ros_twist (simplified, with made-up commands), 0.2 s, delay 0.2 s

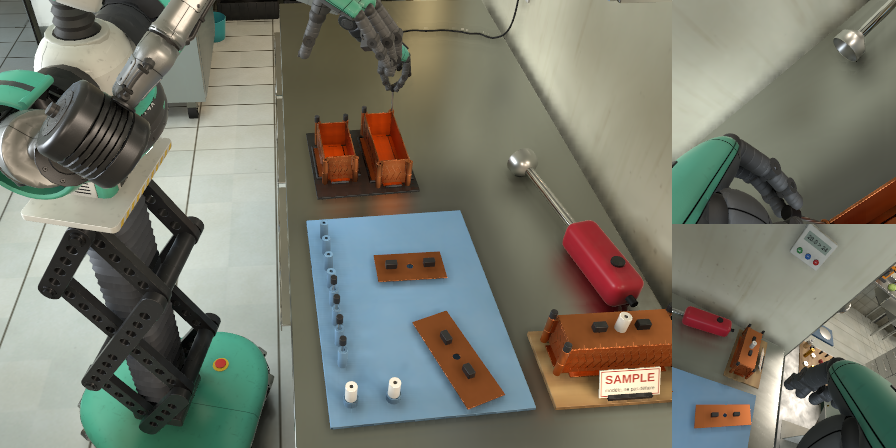R 480 -131 578, 0 0 -100, 100 0 0, 96, tips 15 -12 123, 21 106 124, 4 106 125, -13 107 122, -28 104 102. L 498 528 152, 1 4 -100, -95 -30 -2, 4, tips 15 -36 124, 24 -54 125, 6 -56 126, -10 -43 56, -22 -42 51. Base. Camera 596 -900 990, -12 72 -68, 98 18 1

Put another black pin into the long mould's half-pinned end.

right_twist: {linear: {x: 0.000, y: 0.000, z: 0.000}, angular: {x: 0.00, y: 0.00, z: 0.00}}
right_gripper: {position: 0.096}
right_thumb: {thumb_x: 0.000, thumb_y: 0.000, thumb_z: 0.000}
right_index: {index_x: 0.000, index_y: 0.000, index_z: 0.000}
right_middle: {middle_x: 0.000, middle_y: 0.000, middle_z: 0.000}
right_ring: {ring_x: 0.000, ring_y: 0.000, ring_z: 0.000}
right_little: {little_x: 0.000, little_y: 0.000, little_z: 0.000}
left_twist: {linear: {x: 0.000, y: 0.000, z: -0.095}, angular: {x: 0.00, y: 0.00, z: 0.00}}
left_gripper: {position: 0.000}
left_thumb: {thumb_x: 0.000, thumb_y: 0.000, thumb_z: 0.000}
left_index: {index_x: 0.000, index_y: 0.000, index_z: 0.000}
left_middle: {middle_x: 0.000, middle_y: 0.000, middle_z: 0.000}
left_ring: {ring_x: 0.000, ring_y: 0.000, ring_z: 0.000}
left_little: {little_x: 0.000, little_y: 0.000, little_z: 0.000}
cmd_vel: {linear: {x: 0.000, y: 0.000}, angular: {z: 0.00}}
